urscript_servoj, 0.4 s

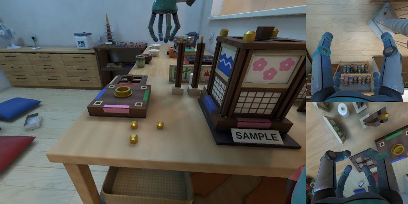R joints 80 72 -69 75 97 -92 -43, 532 -442 182, 0 0 -100, 45 89 0, 41, tips 0 -27 123, 26 0 123, 0 27 123, -26 0 123. L joints 113 99 -82 118 -60 102 -46, 337 381 332, 0 0 -100, 0 -100 0, 126, tips 0 73 123, 73 0 123, 0 -73 123, -73 0 123. Torso joints 393. Base. Head -41 30. Camera 146 -59 229, 66 -57 -50, -65 -76 0
servoj([1.3887, 1.2601, -1.2073, 1.3109, 1.6873, -1.6077, -0.7449]) # right
rq_move(173) # right
set_thumb([0.000, -0.027, 0.123]) # right
set_index([0.026, 0.000, 0.123]) # right
set_middle([0.000, 0.027, 0.123]) # right
set_ring([-0.026, 0.000, 0.123]) # right
servoj([1.9723, 1.7347, -1.4354, 2.0533, -1.0470, 1.7775, -0.8041]) # left
rq_move(0) # left
set_thumb([0.000, 0.073, 0.123]) # left
set_index([0.073, 0.000, 0.123]) # left
set_middle([0.000, -0.073, 0.123]) # left
set_ring([-0.073, 0.000, 0.123]) # left
set_torso([0.393])
set_base([0.000, 0.000, 0.0000])
set_head([-0.7109, 0.5221])

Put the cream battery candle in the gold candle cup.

servoj([1.3043, 1.5165, -1.1461, 1.5085, 1.7485, -1.6117, -1.1012]) # right
rq_move(168) # right
set_thumb([0.000, -0.028, 0.123]) # right
set_index([0.028, 0.000, 0.123]) # right
set_middle([0.000, 0.028, 0.123]) # right
set_ring([-0.028, 0.000, 0.123]) # right
set_base([0.000, 0.000, 0.0003])
